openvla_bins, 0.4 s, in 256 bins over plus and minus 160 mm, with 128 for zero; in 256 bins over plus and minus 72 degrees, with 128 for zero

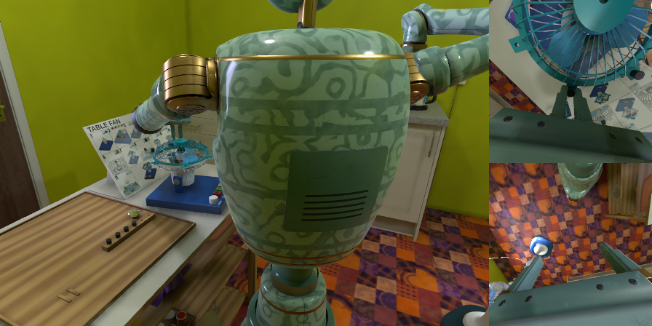R 484 -201 937, -1 92 39, -91 -17 37, 110. L -267 -88 1223, 0 92 39, -95 12 -28, 14. Base. Camera 573, 0 -92 -38

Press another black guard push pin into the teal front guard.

128 128 128 128 128 128 255 128 127 127 128 128 128 0 128 128 128
